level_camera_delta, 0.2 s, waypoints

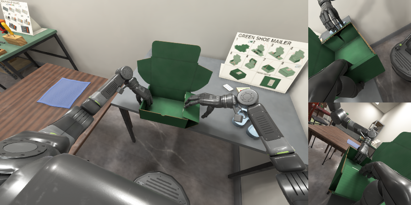R 204 526 351, -35 93 6, -84 -35 41, 87, tips 15 -4 124, 21 98 125, 4 98 125, -13 99 122, -28 99 105. L -70 600 442, -7 99 -10, -97 -4 23, 4, tips 17 -47 122, 20 -65 124, 4 -67 124, -12 -67 122, -28 -87 110. Base. Head 20 51. Camera 625, -1 79 61, 100 1 0

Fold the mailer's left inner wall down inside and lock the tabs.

R499510511501487512499t500501500i500500500m499500500r500500500l500500500 L499501500499500501497t504468479i501519493m500507498r501507498l500499500 B500500500 E501499
